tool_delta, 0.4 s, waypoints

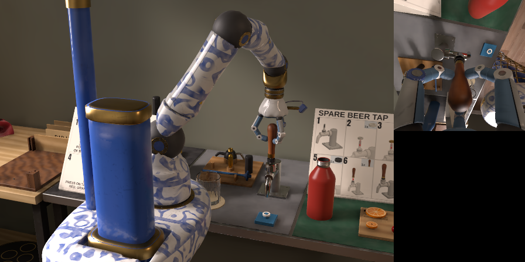R 236 572 1498, 0 100 -1, -65 0 -76, 23, tips 0 -19 132, 17 10 132, -17 10 132. Base. Camera 786, 0 34 94, 100 1 0

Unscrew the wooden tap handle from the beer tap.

R501500498500500508502t500498500i501500501m499500501 B500500500
